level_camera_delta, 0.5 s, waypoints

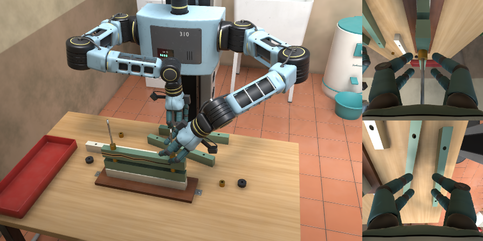R -34 731 964, 8 100 -1, 27 -1 96, 36, tips 19 -26 130, 19 26 131, -19 26 131, -19 -26 131. L -60 673 749, -64 74 18, -26 0 -96, 36, tips 19 26 131, 19 -26 131, -19 -26 131, -19 26 131. Base. Camera 839, -2 60 80, 100 4 0

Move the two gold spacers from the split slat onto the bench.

R308444423485500448499t500500500i500500500m500500500r500500500 L499500500500500500501t500500500i500500500m500500500r500500500 B500500500
